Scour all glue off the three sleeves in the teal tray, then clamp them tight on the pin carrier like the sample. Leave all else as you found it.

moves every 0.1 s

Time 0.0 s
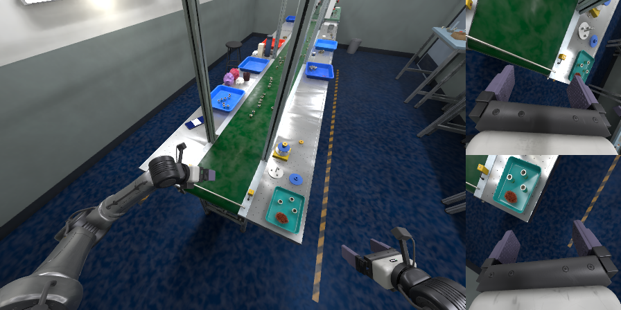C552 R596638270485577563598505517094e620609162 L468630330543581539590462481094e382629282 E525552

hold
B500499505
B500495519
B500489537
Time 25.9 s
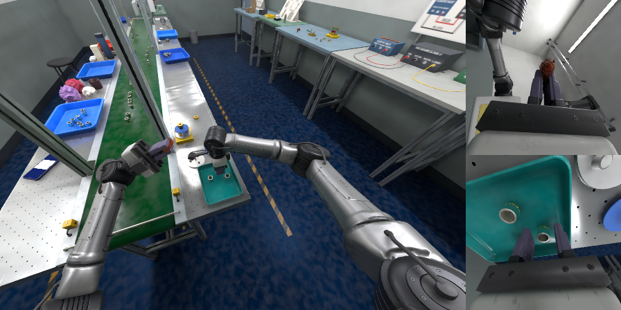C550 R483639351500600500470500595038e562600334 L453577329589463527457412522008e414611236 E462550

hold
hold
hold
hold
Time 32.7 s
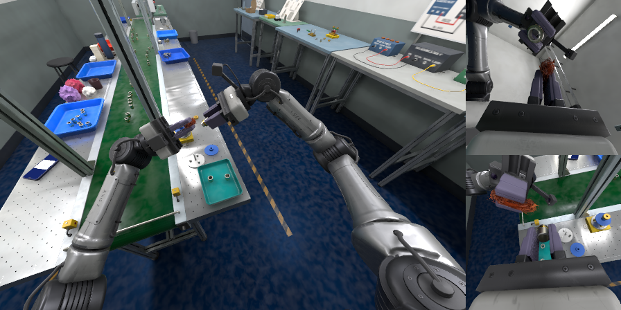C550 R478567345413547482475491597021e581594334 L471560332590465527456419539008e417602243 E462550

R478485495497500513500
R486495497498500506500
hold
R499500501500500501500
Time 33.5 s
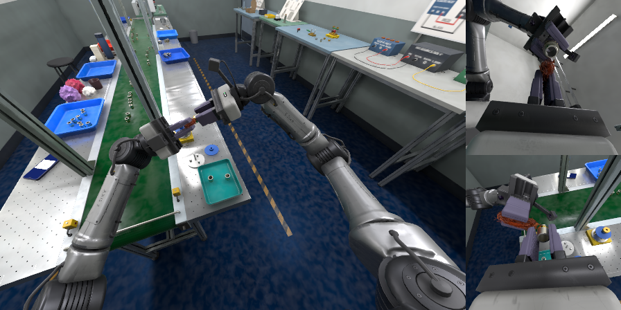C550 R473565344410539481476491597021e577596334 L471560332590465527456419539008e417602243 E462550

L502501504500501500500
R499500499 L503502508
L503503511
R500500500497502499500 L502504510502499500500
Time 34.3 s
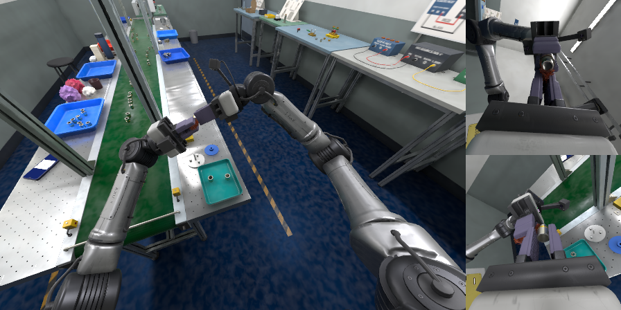C550 R473565344410539481504549587021e578595334 L473563336589462527458410511008e423604246 E462550

R499500499444523489500 L505507501524489505500
R499499499444524489500 L505508501524490506500
R499499499445524489500 L505509502524490506500
R499498498445524488500 L505509503524489506500
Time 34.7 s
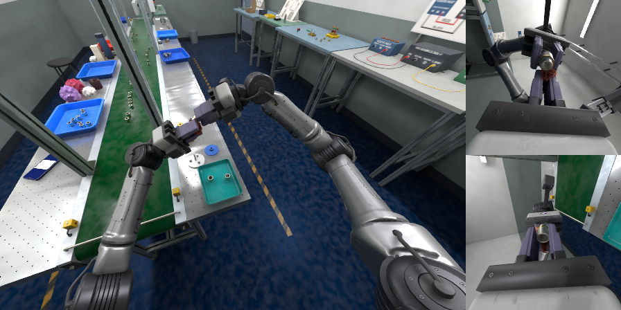C550 R473565344410539482536591520021e579594334 L474566337587460527466410473008e427610246 E462550

R499500498444523488500 L505507503524489505500
R499500499444524489500 L504507503524490505500
R499500499444524489500 L504507505524490506500
R499498498445524489500 L504508506524489506500
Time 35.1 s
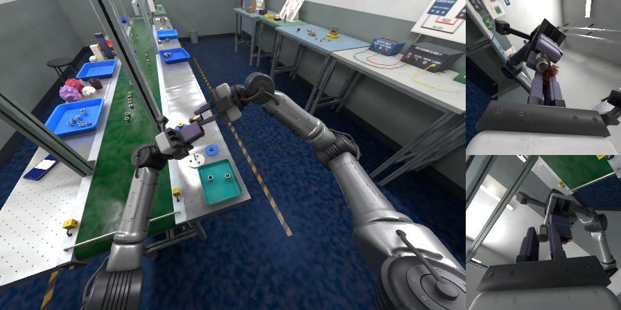C550 R473565345410540482542567438021e581591334 L475568338586456525479423439008e433612248 E462550

R498497498444524489500 L504508507524489506500
R499499498451520490500 L502505506521491505500
R499501499488504498500 L501500501504498501500
R499501498529487506500 L500497497487506497500
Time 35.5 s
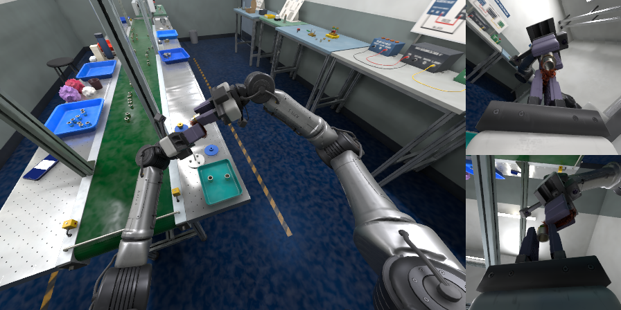C550 R473565344410539481533535412021e582589335 L476570339586456525487433427008e437613249 E462550

R499502498550478510500 L499495495478510495500
R499501499555476511500 L498493495476511495500
R499501500555476512500 L498492496476510495500
R500501500555476512500 L498492497476510495500
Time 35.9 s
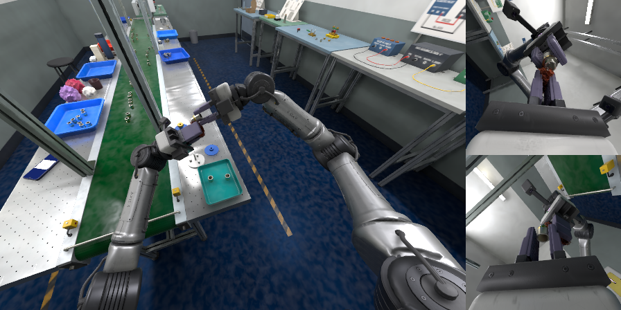C550 R473564344409538481542588478021e580592334 L475568337587458527472414457008e432612247 E462550

R500502499555476511500 L498492497476511495500
R499503500555476511500 L498490497477511495500
R499502500555476511500 L498492499477510495500
R499502500555476511500 L497492500476510495500
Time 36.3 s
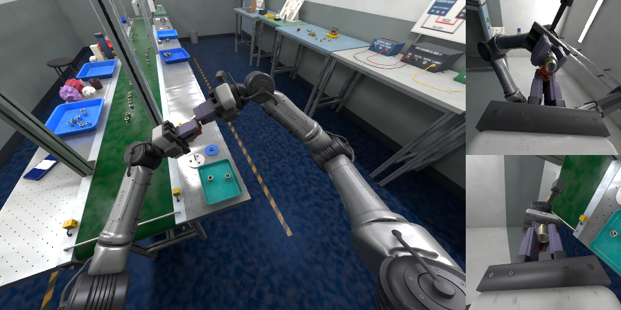C550 R473564344410539481520577560021e578594334 L474565336588462527462408494008e426608246 E462550

R500502499555476511500 L497492501476510495500
R500503499555476511500 L497492501476510494500
R500504499556476511500 L497491502477511494500
R499503499556476511500 L497493503477511495500
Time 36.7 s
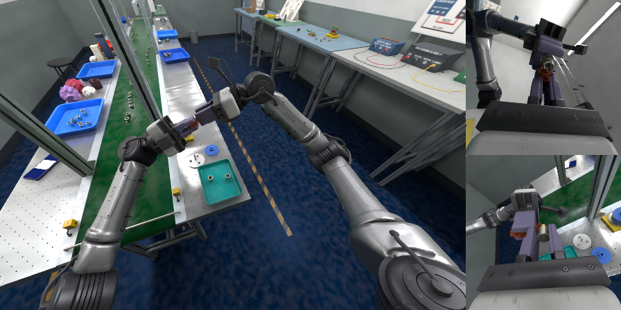C550 R473565344410539482484509598021e577596334 L473562337590464526457415532008e422603247 E462550

R499501499555476511500 L497494504476510495500
R499501499555476511500 L497494504476510495500
R499502498555475511500 L497494505476510495500
R499501498555475511500 L498495506476510495500
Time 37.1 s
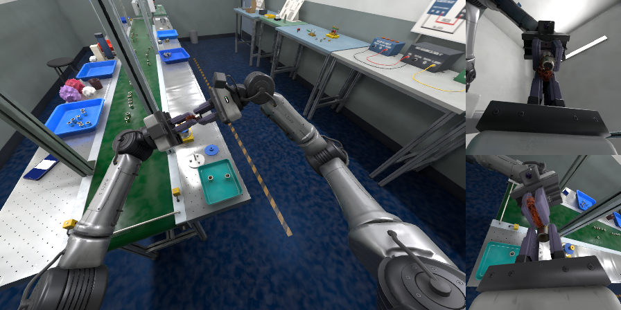C550 R473565344410539482459435564021e575598333 L471559338591467525459436565008e419596248 E462550

R499500499555475512500 L498496507476510494500
R499501499555475512500 L498497507476510494500
R499501499555476511500 L499498507476510495500
R499501498555476511500 L498498508476510495500
